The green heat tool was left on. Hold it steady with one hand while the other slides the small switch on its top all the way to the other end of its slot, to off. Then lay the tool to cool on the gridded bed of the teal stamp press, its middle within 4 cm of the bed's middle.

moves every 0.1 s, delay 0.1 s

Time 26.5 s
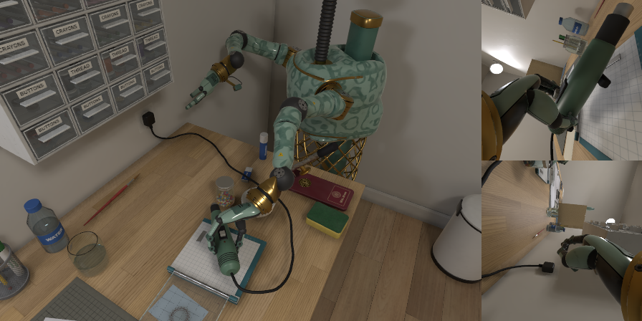C540 R459627478422563499481476405000t528566579i524592602m504534553e498605557 L491650351478582446589539523038t512490605i519440605m505439605e536607429

hold
hold
hold
hold
L502499504
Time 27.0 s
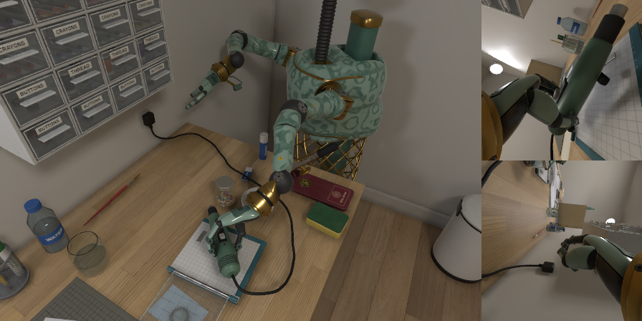C540 R459627478422563499481476405000t528566579i524592602m504534553e498605556 L490651351478581446589539522038t514491605i517440605m504439605e536608428

L503498505
hold
hold
L501499503
hold
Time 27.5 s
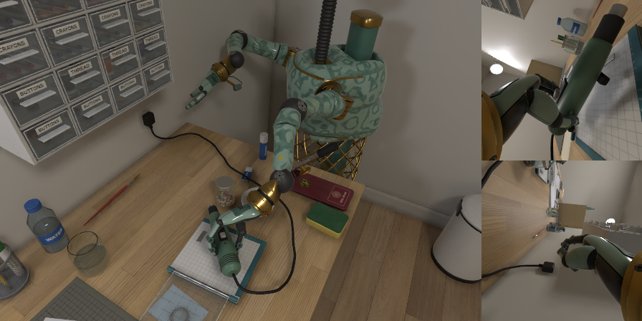C540 R459627478422563499481476405000t528566579i524592602m504534553e498605556 L491651352478581446589539522038t514491605i517440605m504439605e535607429

L501500503
L501504503
L501509502500499500500
L502510501t501466491m500511497
L502509502
